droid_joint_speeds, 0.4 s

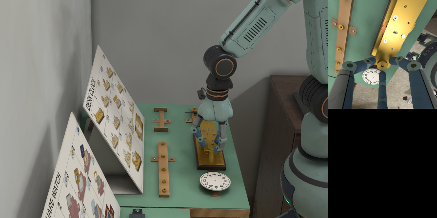R joints -11 -5 135 -3 39 -160, 279 54 882, 0 0 -100, -99 13 0, 36, tips 0 -26 147, 23 13 146, -23 13 147. Torso joints 166. Base. Camera 470 1387 1687, -3 -89 -46, -100 2 4

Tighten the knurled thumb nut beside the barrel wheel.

[0.00, 0.01, 0.00, 0.00, -0.01, 0.00, 0.81, 0.000, 0.015, 0.000, -0.010, -0.005, 0.000, 0.010, -0.008, 0.002, 0.000, 0.000, 0.000, 0.000]
